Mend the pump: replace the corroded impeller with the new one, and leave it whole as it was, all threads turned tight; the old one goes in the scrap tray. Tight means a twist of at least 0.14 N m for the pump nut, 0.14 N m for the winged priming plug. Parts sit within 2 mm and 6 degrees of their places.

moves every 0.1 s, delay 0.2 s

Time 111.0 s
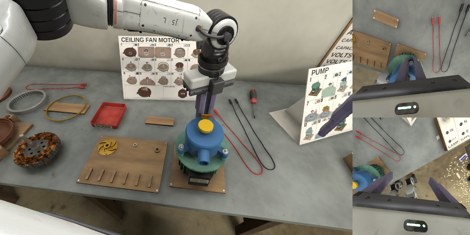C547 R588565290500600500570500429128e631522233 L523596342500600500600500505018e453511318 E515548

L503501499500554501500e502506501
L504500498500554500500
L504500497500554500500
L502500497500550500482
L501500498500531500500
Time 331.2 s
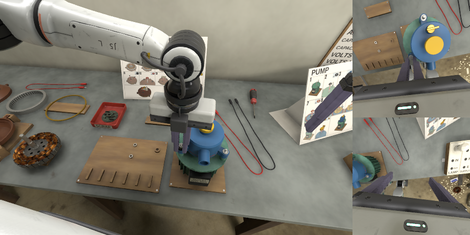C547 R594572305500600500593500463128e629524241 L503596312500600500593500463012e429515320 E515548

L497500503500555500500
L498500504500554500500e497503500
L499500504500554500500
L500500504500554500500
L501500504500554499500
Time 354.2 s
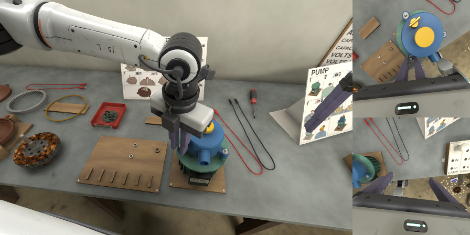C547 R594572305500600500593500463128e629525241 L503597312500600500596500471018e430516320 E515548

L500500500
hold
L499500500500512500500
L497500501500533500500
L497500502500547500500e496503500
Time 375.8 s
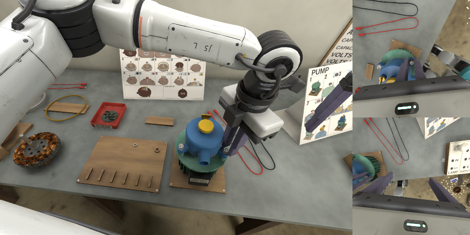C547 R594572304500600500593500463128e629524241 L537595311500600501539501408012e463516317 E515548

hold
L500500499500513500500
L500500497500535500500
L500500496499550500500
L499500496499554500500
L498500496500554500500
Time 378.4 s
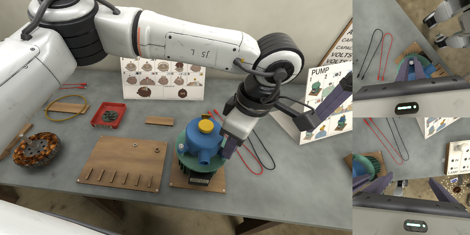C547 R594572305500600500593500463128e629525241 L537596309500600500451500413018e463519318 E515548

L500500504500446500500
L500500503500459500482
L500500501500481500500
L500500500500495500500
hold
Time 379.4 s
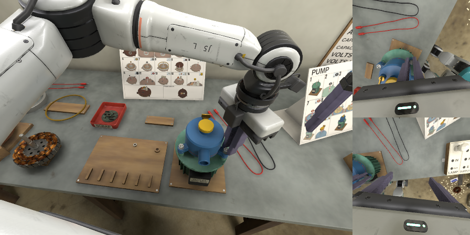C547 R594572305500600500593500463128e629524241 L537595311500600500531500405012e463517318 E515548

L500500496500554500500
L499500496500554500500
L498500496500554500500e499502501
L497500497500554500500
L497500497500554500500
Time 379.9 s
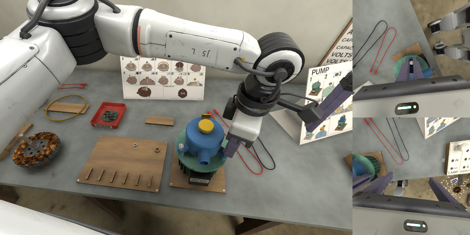C547 R594572305500600500593500463128e629525241 L537596309500600500429500430012e462520319 E515548

L496500498500554500500
L496500499500554500500
L497500499500542501500
L498500500500520501500
hold
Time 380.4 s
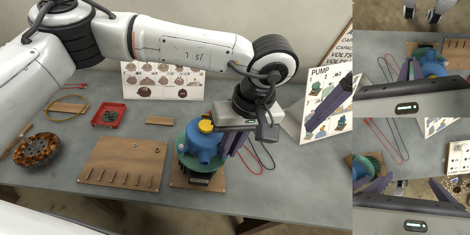C547 R594572304500600500593500463128e629524241 L535596308500600500400500508012e461523320 E515548

hold
L500500500500500500510
L500500500500500500506
hold
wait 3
L500500500500496500500
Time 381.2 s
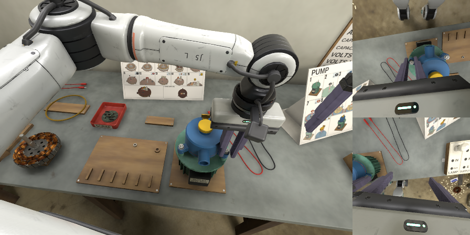C547 R594572305500600500593500463128e629525241 L535596308500600500401500513018e460523320 E515548

L502500500500477500500
L503500500500456500500
L504500501500447500500
L504500502500446500500
L503500503500446500500e502493498
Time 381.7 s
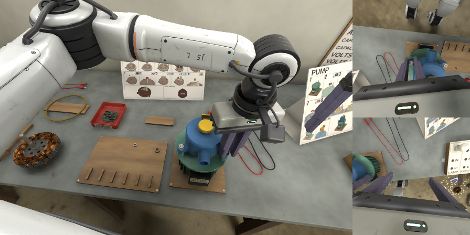C547 R594572305500600500593500463128e629524241 L536596308500600500405500468018e462522319 E515548

L502500503500445499500
L502499504500445499500
L501500504500446500500
L500500504500446500500
L500500503500450500482e500491498
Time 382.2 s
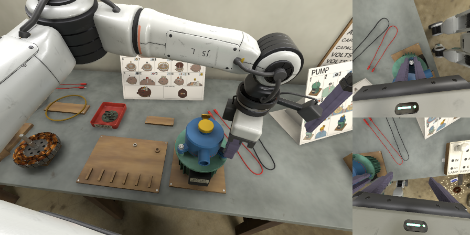C547 R594572305500600500593500463128e629524241 L537596310500600500481500402018e463519318 E515548

L500500502500469500500
L500500501500489500500
hold
hold
hold
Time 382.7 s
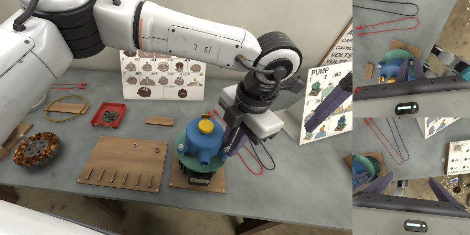C547 R594572305500600500593500463128e629525241 L537596311500600500539500408012e463517318 E515548

L500500500500504500500
L500500498500524500500
L500500497500544500500
L500500496500553500500
L499500496500554500500
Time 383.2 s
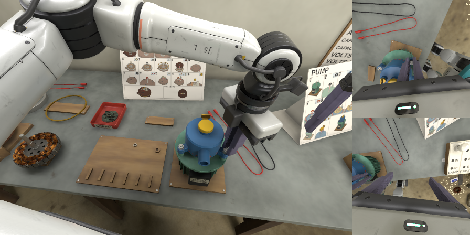C547 R594572304500600500593500463128e629525241 L537596311500600500515500401012e463518318 E515548

L498500496500554500500
L497500497500554500500
L497500497500554500500
L496500498500554501500
L496500499500555501500
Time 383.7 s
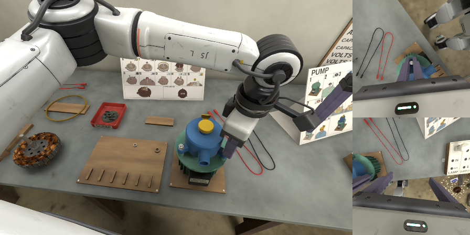C547 R594572305500600500593500463128e629525241 L536596309500600500422501437012e462522319 E515548

L496500499500551500510
L497500500500531500506
hold
L500500500500501501500
hold
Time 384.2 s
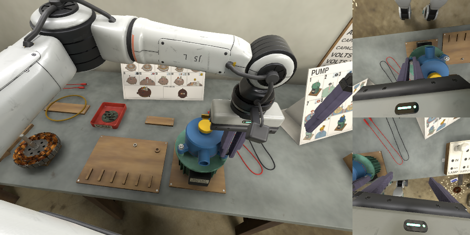C547 R594572305500600500593500463128e629525241 L535596308501600500401501513012e460524320 E515548

hold
L500500500500496500500
L501500500500477500500e500495499
L503500500500456500500
L505499501500447500500
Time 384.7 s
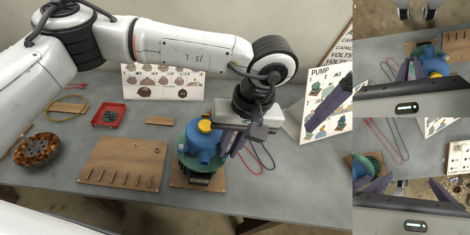C547 R594572305500600500593500463128e629525241 L535596308500600500400500505018e461523320 E515548

L504500502500446500500
L503500503500446499500
L503500503500446499500
L502500504500445500500e501492498
L501500504500445500500e501491498
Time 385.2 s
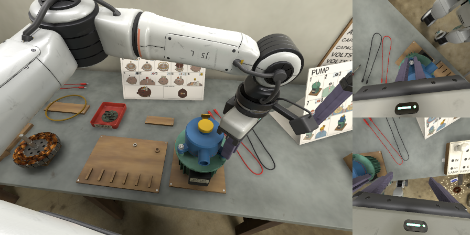C547 R594572305500600500593500463128e629524241 L537596309500600500442500418018e462521319 E515548

L500499504500446500500e500491498
L500500503500450500482
L500500502500469500500
hold
hold
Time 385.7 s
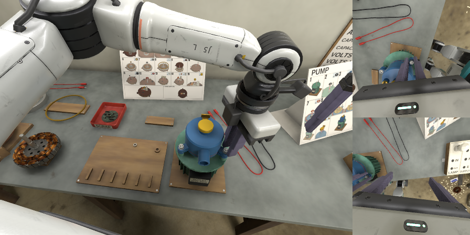C547 R594572304500600500593500463128e629524241 L537596311500600500538500407012e463517318 E515548

L500500500500504500500
L500500498500523500500
L500500497500544500500
L500500496500553500500
L499500496500554500500
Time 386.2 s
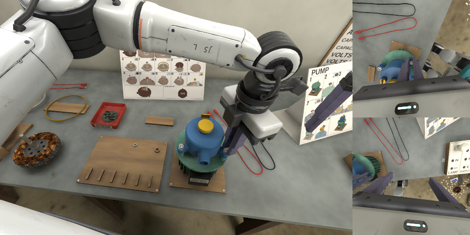C547 R594572305500600500593500463128e629524241 L537596311500600500515500401012e463518318 E515548

L498500496500554500500
L497500497500554500500
L497500497500554500500
L496500498500554500500
L496500499500554500500
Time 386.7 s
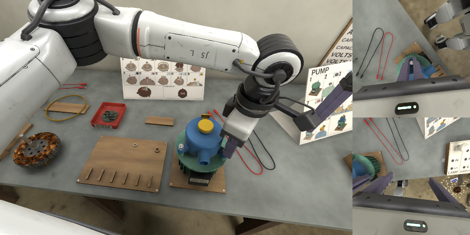C547 R594572305500600500593500463128e629524241 L536596309500600500416501446012e462522319 E515548

L496500499500551501510
L497500500500531501506
L499500500500510500500
hold
L499500500500500501500
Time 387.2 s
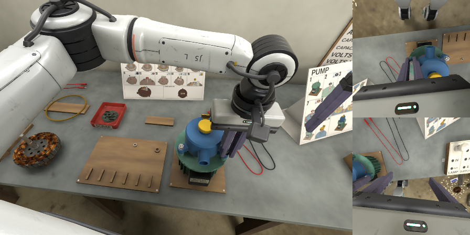C547 R594572305500600500593500463128e629524241 L535596308501600500401501512021e460524320 E515548

L500500500
L501500500500496500500
L502500500500476500500e500494499
L503500500500456500500
L504500501500448500500
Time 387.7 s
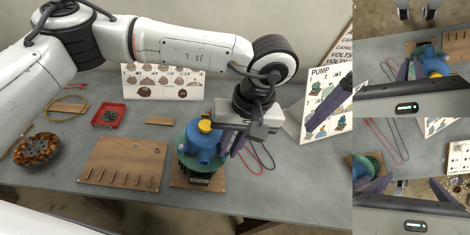C547 R594572305500600500593500463128e629524241 L535596308500600500400500505018e461523320 E515548

L504500502500446500500
L503500503500445500500
L503500503500445499500
L502500504500446499500
L501500504500446500500
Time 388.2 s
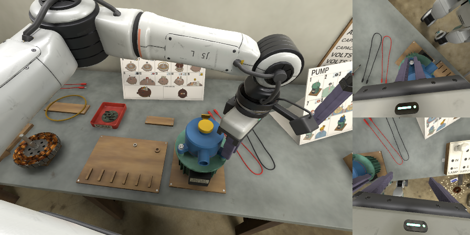C547 R594572305500600500593500463128e629525241 L537596309500600500443500418018e463521319 E515548

L500500504500446500500e501492498
L500500504500450500482e499491498
L500500502500469500500
L500500500500489500500
hold
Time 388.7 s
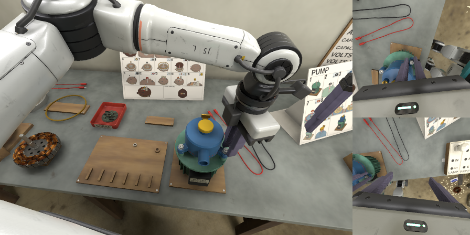C547 R594572304500600500593500463128e629524241 L537596311500600500537500407012e463517318 E515548

L500500500500504500500
L500500498500524500500
L500500496500544500500
L499500496500553500500
L499500496500554500500
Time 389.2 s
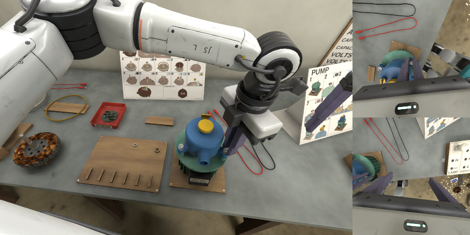C547 R594572304500600500593500463128e629524241 L537596310500600500505500400012e463518318 E515548

L498500496500554500500
L497500497500554500500
L496500497500554500500
L496500498500554501500
L496500499500555501500e498502501
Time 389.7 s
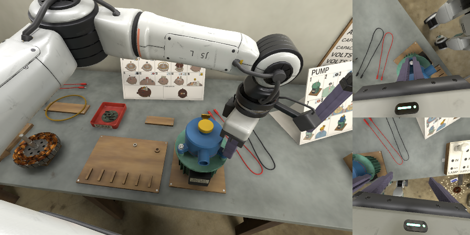C547 R594572305500600500593500463128e629524241 L536596309501600500422501437012e461522319 E515548

L496500500500551500500
L497500500500531500500
hold
hold
hold
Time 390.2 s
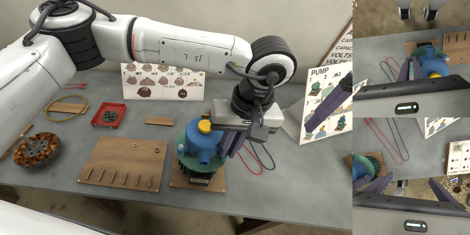C547 R594572305500600500593500463128e629525241 L535596308501600500401501512012e460524320 E515548

L500500500500500500510
L500500500500500500506
hold
hold
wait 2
L501500500500488500500
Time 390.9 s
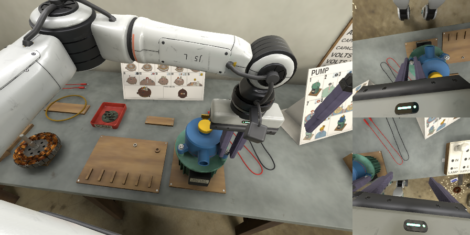C547 R594572305500600500593500463128e629525241 L535596308500600500401500512018e460524320 E515548

L503500500500466500500
L504500501500450500500
L504500502500446500500
L503500502500446500500
L503500502500446500500e502493498
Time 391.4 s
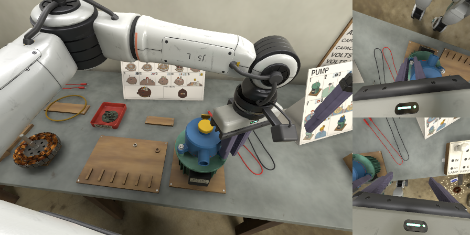C547 R594572305500600500593500463128e629525241 L536596309500600500420500440018e462522319 E515548

L502500503500445500500
L501499504500445500500
L501500504500446499500
L500500504500446499500
L499500504500458500482
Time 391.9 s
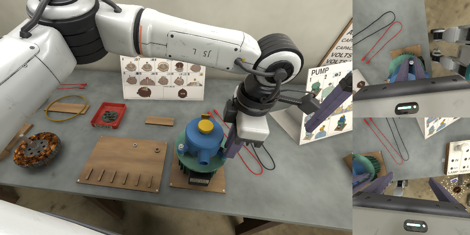C547 R594572305500600500593500463128e629525241 L537596310500600500502500400018e463519318 E515548

L500500502500481500500e501494498
L500500500500496500500
hold
hold
hold
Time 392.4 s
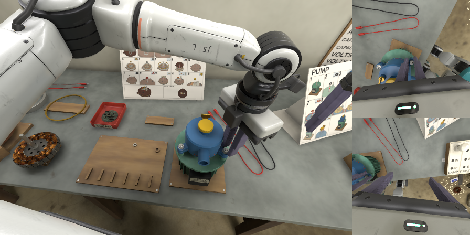C547 R594572304500600500593500463128e629524241 L537596311500600500539500408012e463517318 E515548

L500500499500512500500
L501500497500535500500
L500500496500550500500
L500500496500554500500
L499500496500554500500
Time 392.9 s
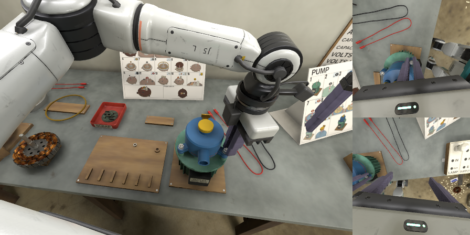C547 R594572305500600500593500463128e629524241 L537596310500600500494500400012e463519318 E515548

L498500496500554500500
L497500497500554500500
L497500497500554500500
L496500498500554500500
L496500499500554501500
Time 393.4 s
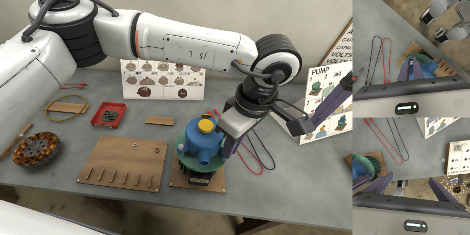C547 R594572305500600500593500463128e629524241 L536596308500600500411501455012e461522319 E515548

L497500499500542501510
L498500500500520500506
hold
hold
hold
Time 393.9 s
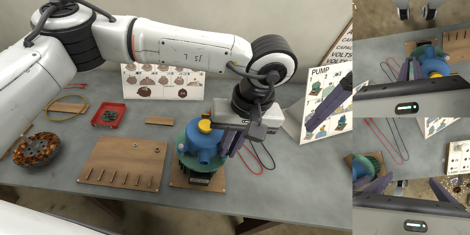C547 R594572305500600500593500463128e629524241 L535596308501600500401500513012e460524320 E515548

hold
L501500500500487500500e502495499
L503500500500465500500
L504500501500451500500
L504500502500447500500
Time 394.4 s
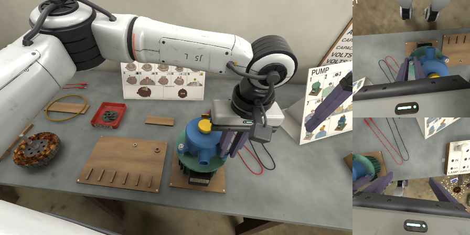C547 R594572305500600500593500463128e629524241 L535596308500600500403500478018e461523320 E515548

L504500502500446500500
L503500502500445500500
L502499503500445500500
L501499504500446499500e501491498
L501500504500446499500
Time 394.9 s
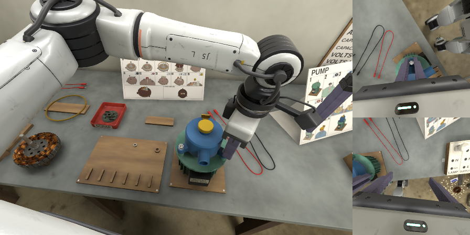C547 R594572305500600500593500463128e629525241 L537596309500600500461500408018e463521319 E515548

L500500504500446500500
L500500503500458500482
L500500502500480500500
hold
hold
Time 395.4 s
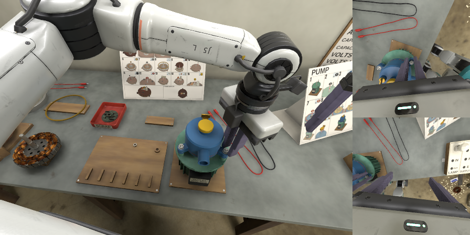C547 R594572305500600500593500463128e629524241 L537596311500600500539500408018e463517318 E515548

hold
hold
L500500499500513500500
L500500497500535500500
L500500496500549500500
L499500496500553500500
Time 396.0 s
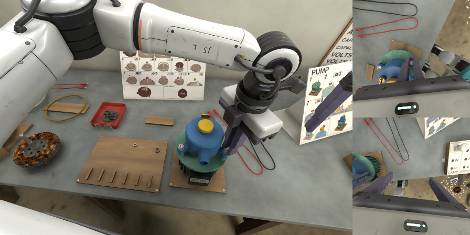C547 R594572305500600500593500463128e629524241 L537596311500600500524500403012e463518318 E515548

L498500496500554500500
L497500496500555500500
L497500497500555500500
L496500498500554500500
L496500499500554500500e497501501
